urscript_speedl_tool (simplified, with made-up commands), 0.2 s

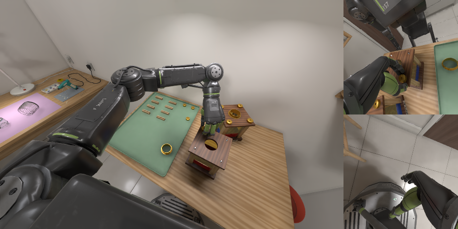R 266 979 -258, -37 77 52, 51 64 -57, 96, tips 15 -12 123, 21 106 124, 4 106 125, -13 107 122, -28 104 102. L 141 408 288, 0 100 0, -10 0 100, 31, tips 15 -24 124, 24 -70 125, 7 -70 125, -10 -40 66, -21 -39 59. Base. Head 19 48. Camera 1424, 0 74 67, 100 0 0

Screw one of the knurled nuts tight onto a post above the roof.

right: speedl(in_tool([0.000, 0.000, 0.000, 0.00, 0.00, 0.00]), a=5)
right: rq_move(0)
right: set_thumb([0.000, 0.000, 0.000])
right: set_index([0.000, 0.000, 0.000])
right: set_middle([0.000, 0.000, 0.000])
right: set_ring([0.000, 0.000, 0.000])
right: set_little([0.000, 0.000, 0.000])
left: speedl(in_tool([0.009, 0.002, 0.001, -0.01, 0.01, -1.73]), a=5)
left: rq_move(173)
left: set_thumb([0.000, 0.000, 0.000])
left: set_index([0.000, 0.000, 0.000])
left: set_middle([0.000, 0.000, 0.000])
left: set_ring([0.000, 0.000, 0.000])
left: set_little([0.000, 0.000, 0.000])
set_base([0.000, 0.000, 0.00])
set_head([0.00, 0.00])
